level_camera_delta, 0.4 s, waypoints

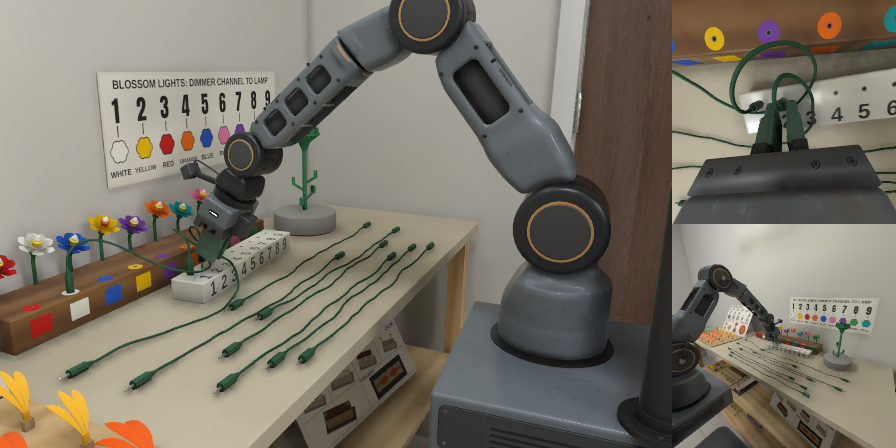R -211 294 946, -44 88 15, 35 1 94, 10. Base. Camera 366, 0 25 97, 100 0 0

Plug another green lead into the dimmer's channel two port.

R500512500500500499490 B500500500
